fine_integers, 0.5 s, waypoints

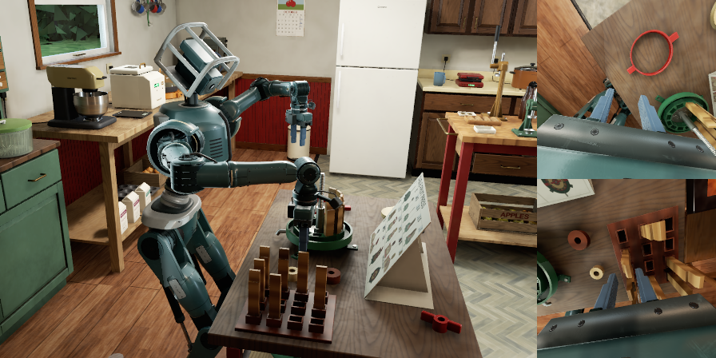R 481 -396 186, 2 0 -100, 1 -100 0, 32. L 360 289 282, 1 0 -100, 74 -68 1, 44. Base. Camera 616 -1592 799, -18 92 -34, 98 20 2
48130,-39558,18572,-31401,-178,-243,3203,35992,28908,28163,28710,12642,67,4378,0,0,0

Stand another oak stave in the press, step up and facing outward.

48256,-39838,15021,-31418,-461,-250,3203,35995,28906,28161,28712,12640,69,4378,-1,8,-3
